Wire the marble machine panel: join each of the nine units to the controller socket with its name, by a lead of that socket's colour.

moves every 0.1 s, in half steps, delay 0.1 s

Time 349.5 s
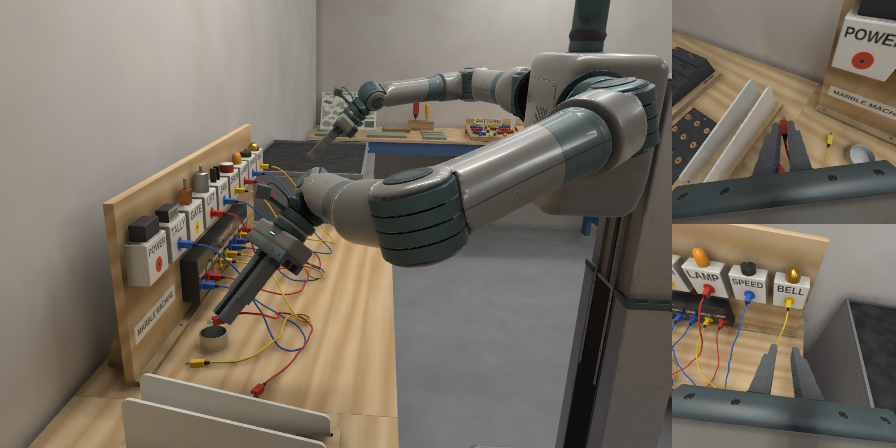C518 R480584668430571507509500600024e609528686 L453606450440571463446499584012e525546396

L513422602500524500500e461464548
L513456628498524501500
L514478641498522501500
L514494647500520500500e443504600
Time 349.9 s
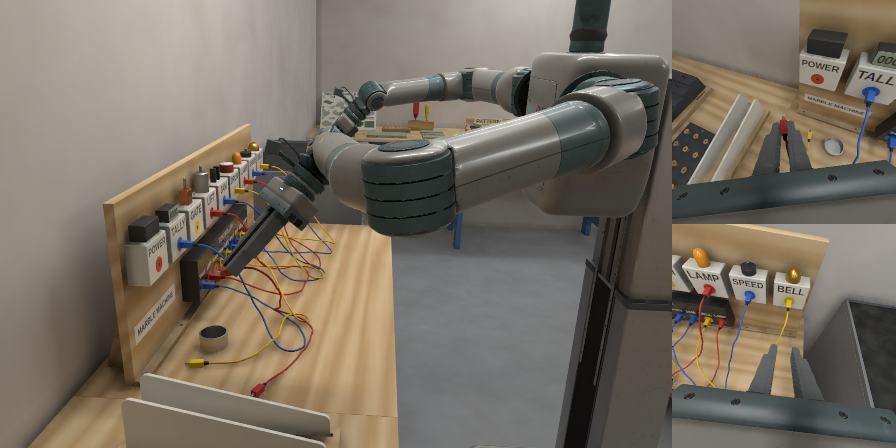C518 R480584668430571507509500600024e609528686 L455592463436571471458499591012e520539401

L514498647500520500500
L515498649502520499500
L515498649502522499500e457508612
L515498649502522499500e462508615
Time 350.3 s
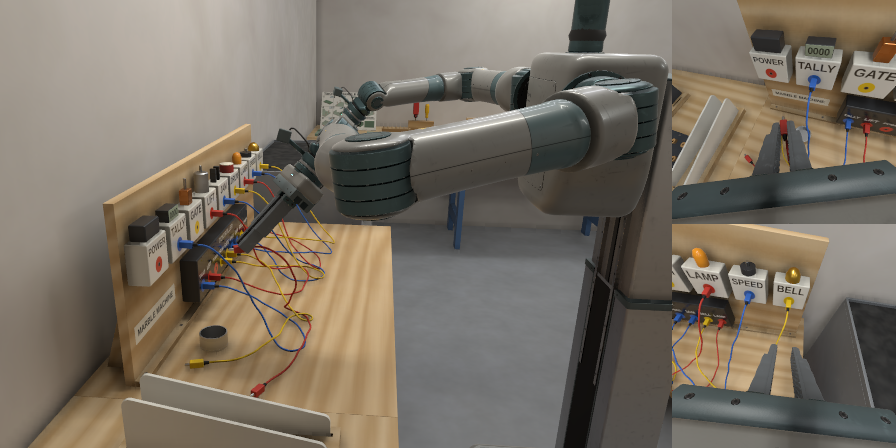C518 R480584668430571507509500600024e609528686 L457591487433571477468500595012e512540417

L514498647501522502500e467502615
L514498647501522502500e472502617
L514498647501522502500e477502619
L512504648500522500500e483506617
